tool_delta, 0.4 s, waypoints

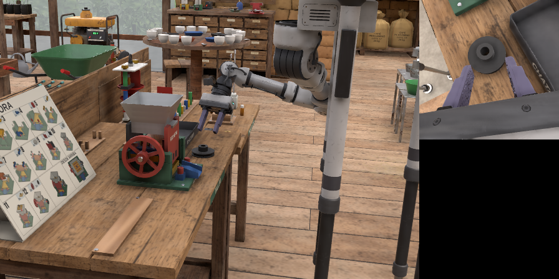R 7 522 1772, -30 74 -60, -90 -1 44, 46. Base. Camera 1399, 1 30 95, 100 -2 0

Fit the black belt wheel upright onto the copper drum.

R502494529500500500500 B500500500
